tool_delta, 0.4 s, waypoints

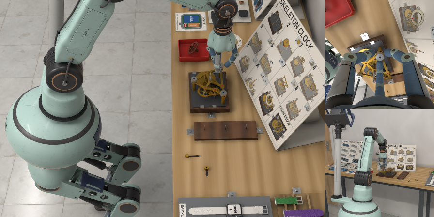R 147 1232 1287, 0 100 -1, 66 -1 -75, 25, tips 0 -21 147, 18 10 147, -18 10 146. Base. Camera 1315, -3 75 66, 100 4 0

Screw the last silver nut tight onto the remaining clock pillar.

R500501499501500390500t500501500i500499500m500499500 B500500500
